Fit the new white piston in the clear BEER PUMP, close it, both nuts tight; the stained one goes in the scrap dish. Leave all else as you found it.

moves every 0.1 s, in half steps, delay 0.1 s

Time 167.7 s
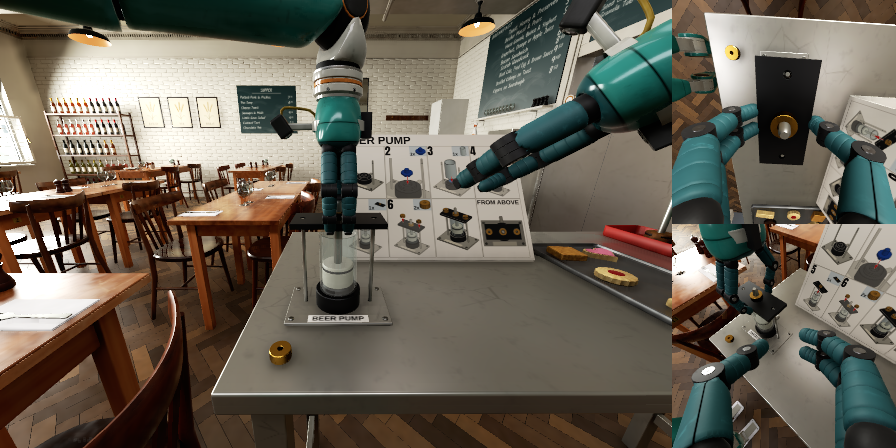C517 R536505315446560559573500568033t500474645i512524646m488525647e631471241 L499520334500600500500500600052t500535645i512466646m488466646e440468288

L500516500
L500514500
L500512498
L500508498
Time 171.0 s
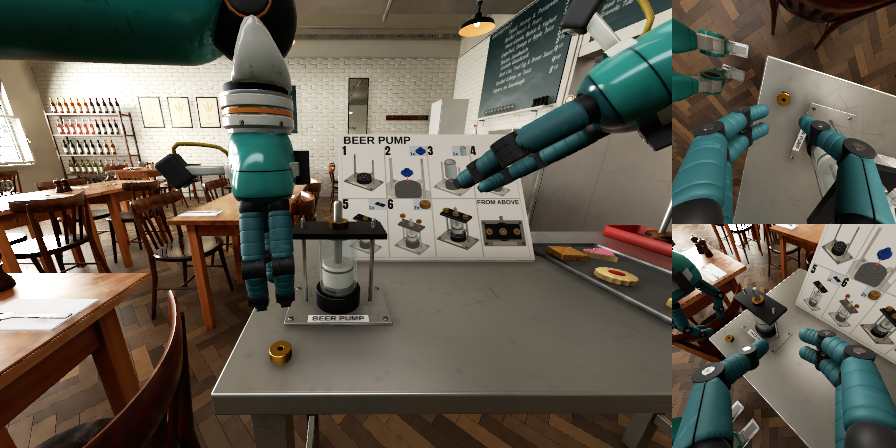C517 R536505315446560559573500568033t500474645i512524646m488525647e631471241 L482533309500600500477500597031t500524645i512476646m488476646e411476283

L500538498t500501501i500500501m500500501
L500518500m500499501
hold
hold
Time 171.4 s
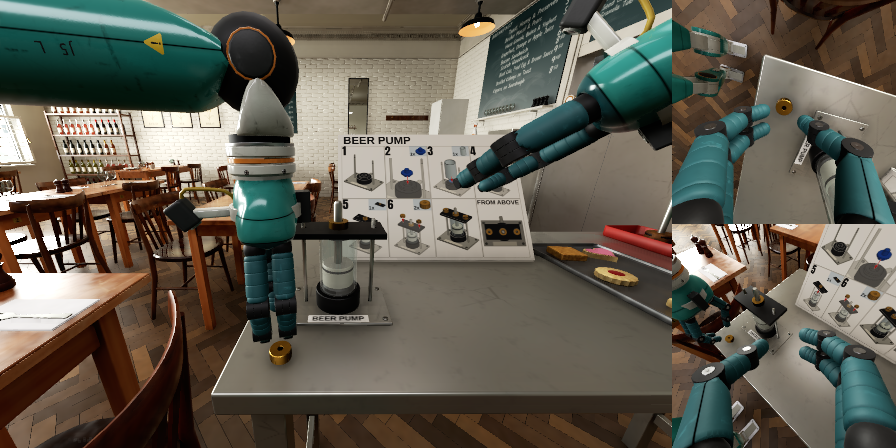C517 R536505315446560559573500568033t500474645i512524646m488525647e631471241 L482540309500600500478500597030t500524645i512477647m488477647e411481282

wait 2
L500516502
L502532502
L502542502
L500542502
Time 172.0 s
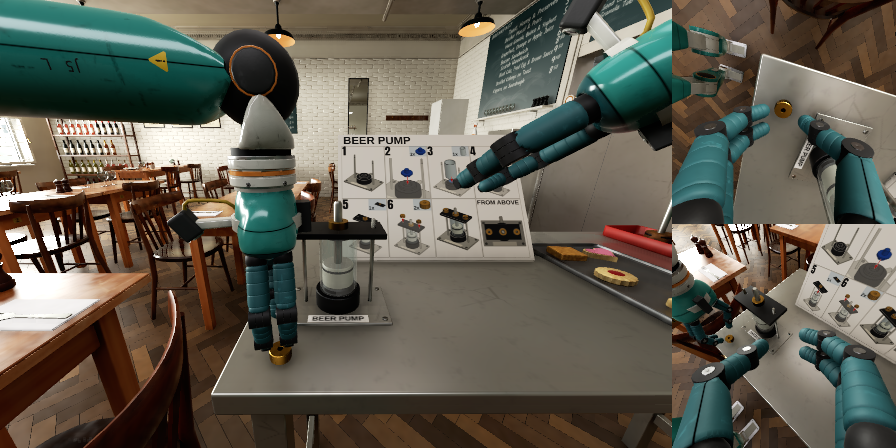C517 R536505315446560559573500568033t500474645i512524646m488525647e631471241 L482544309500600500478500597031t500525646i512476647m488476647e412483282

L500534500
L500522500
L500510500
hold
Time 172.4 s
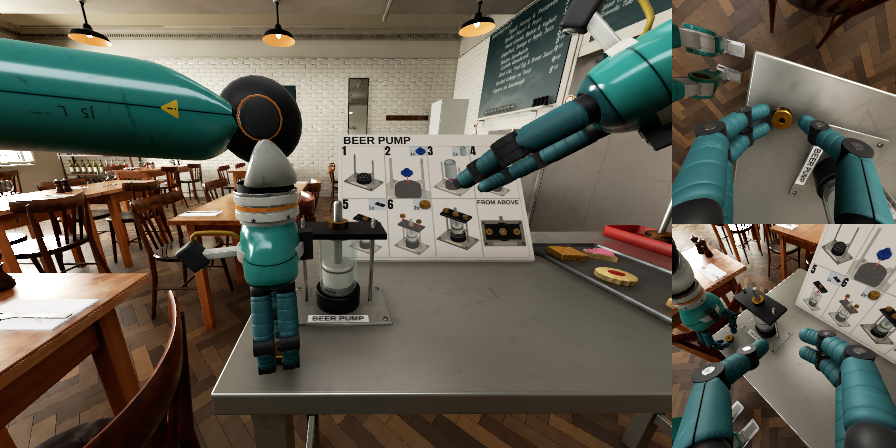C517 R536505315446560559573500568033t500474645i512524646m488525647e631471241 L482551309500600500478500597031t500525646i512476647m488476647e412486282

hold
L500500500t500495500i500505500m500505500
hold
Lt500495500i500506500m500506500
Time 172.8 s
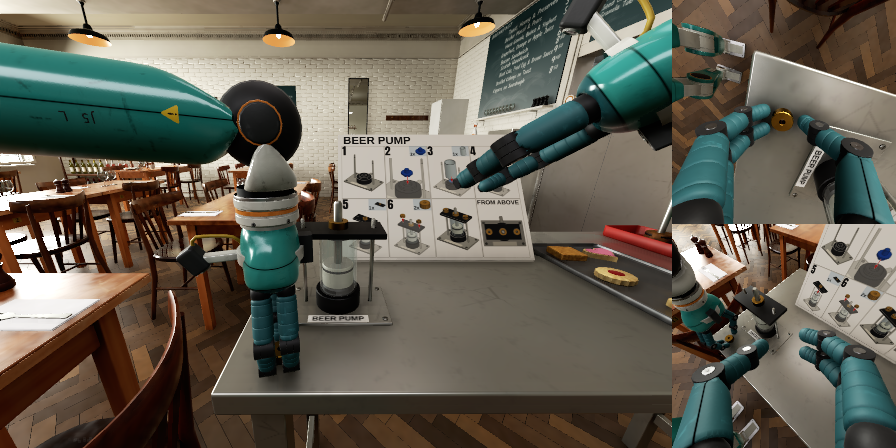C517 R536505315446560559573500568033t500474645i512524646m488525647e631471241 L482551309500600500478500597027t500523646i512478647m488478647e412487282

Lt500495500i500506500m500506500
Lt500497500i500502500m500503500
Lt500496499i500503499m500503499
Lt500492497i500505498m500506498
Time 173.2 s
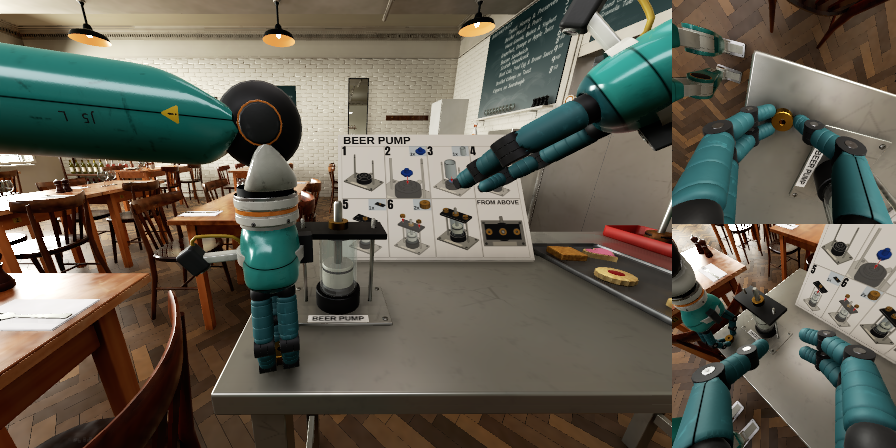C517 R536505315446560559573500568033t500474645i512524646m488525647e631471241 L482551309500600500478500597019t500519646i512483647m488482647e412487282

Lt500489496i500508497m500508497
Lt500490496
Lt500490496i500508497m500509497
Lt500490496
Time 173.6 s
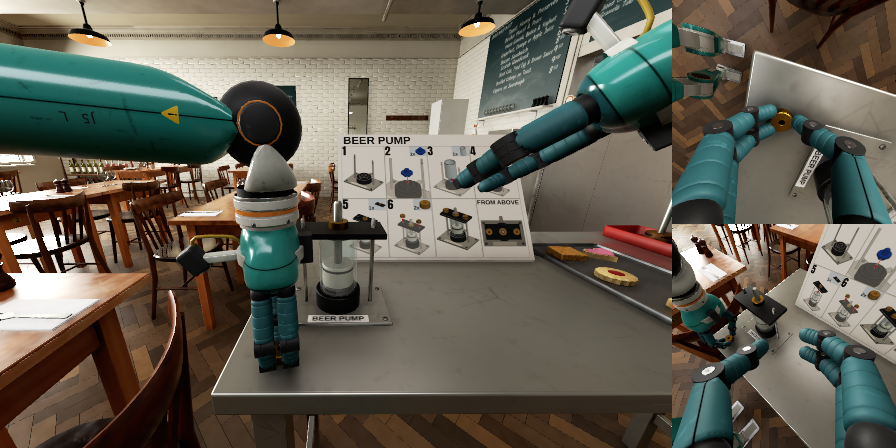C517 R536505315446560559573500568033t500474645i512524646m488525647e631471241 L482551309500600500478500597016t500517645i512484646m488483647e412487282

hold
Lt500492497i500507498m500508497
L500498500t500493498i500505499m500507498
L500484500
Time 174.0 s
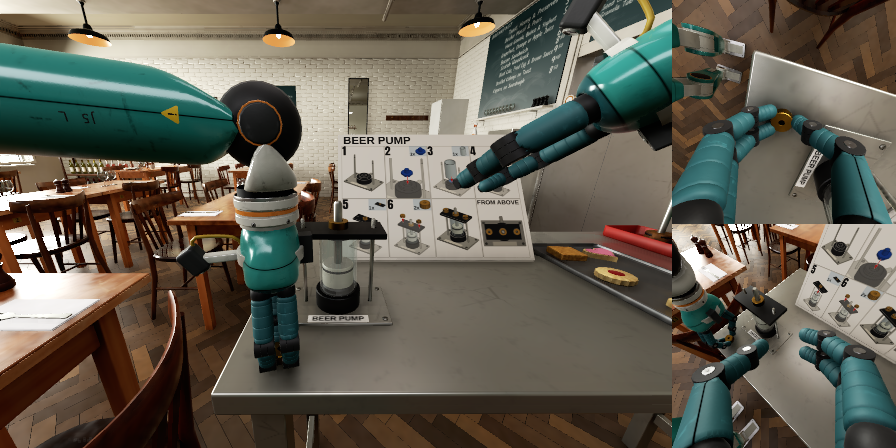C517 R536505315446560559573500568033t500474645i512524646m488525647e631471241 L482551309500600500478500597015t500516645i512484646m488483647e412487282

L500466500
L500444500
L500424502
L500404502
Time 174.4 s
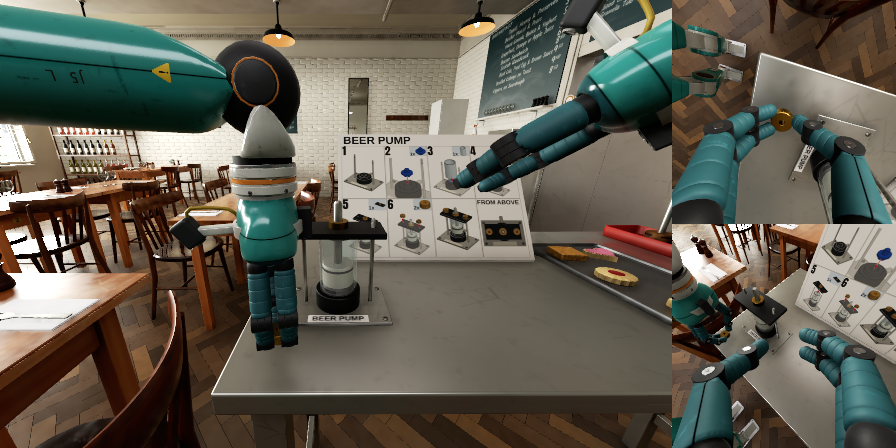C517 R536505315446560559573500568033t500474645i512524646m488525647e631471241 L482542309500600500478500597016t500517645i512484647m488483647e412483282

L498392502
L500386502
L500388504
L502396512
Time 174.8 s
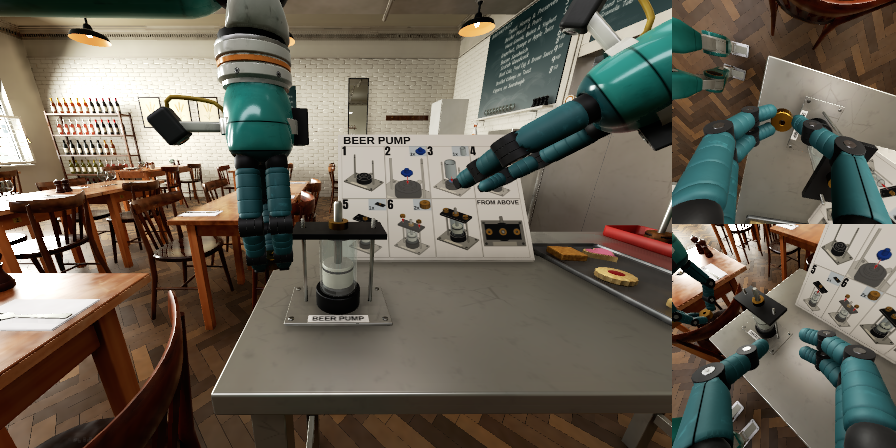C517 R536505315446560559573500568033t500474645i512524646m488525647e631471241 L482519309500600500478500597016t500517645i512484647m488483647e412471283

L506412528
L510436552498494502500e536452506
L514458572500490500500e548454508
L516478584500488500500e556472510
